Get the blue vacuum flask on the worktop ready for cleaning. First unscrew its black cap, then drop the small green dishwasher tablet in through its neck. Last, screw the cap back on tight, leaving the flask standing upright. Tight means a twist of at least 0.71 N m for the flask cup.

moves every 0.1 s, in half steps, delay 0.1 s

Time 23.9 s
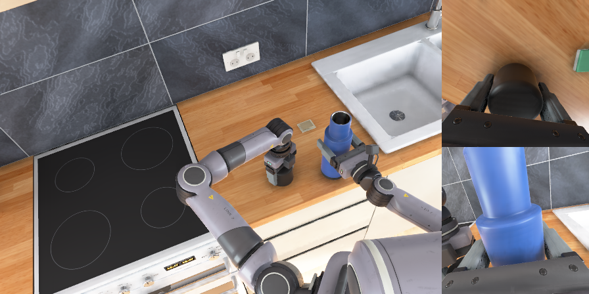C551 R545715420461500592592500539076e618720320 L504747412500600500571500570074e450680367

hold
hold
hold
L500488500
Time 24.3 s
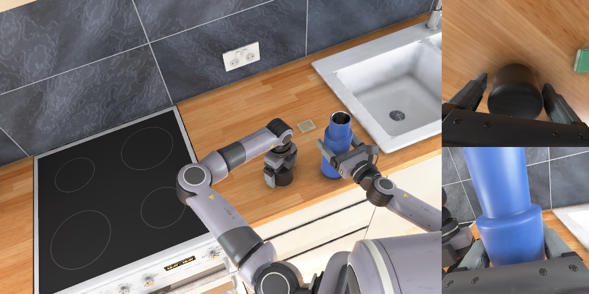C551 R545715420461500592592500539076e618720320 L504748412500600500571500570094e450680367

L500466500
L500440500
L500418500
L497418518500498500500
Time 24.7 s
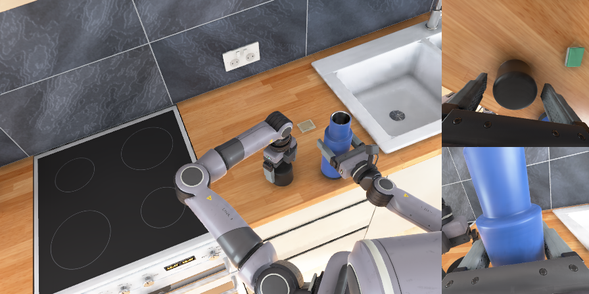C551 R545715420461500592592500539076e618720320 L504738412500600500571500570094e449679366

L495438550497496499500
L496466579494494495500
L497490595491490492500e564488536
L508508592490488488500e579498544
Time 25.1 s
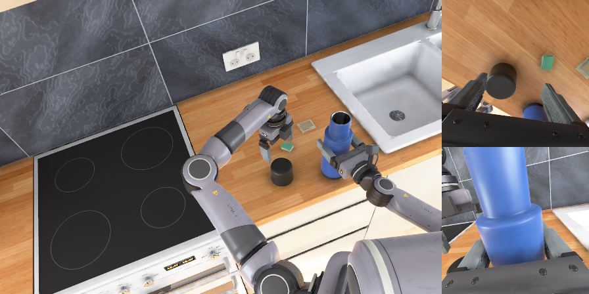C551 R545715420461500592592500539076e618720320 L503727425503600497568500573094e455674369

L524520581489486485500
L531526559488484483500
L534528533489486485500
L530524516492490488500
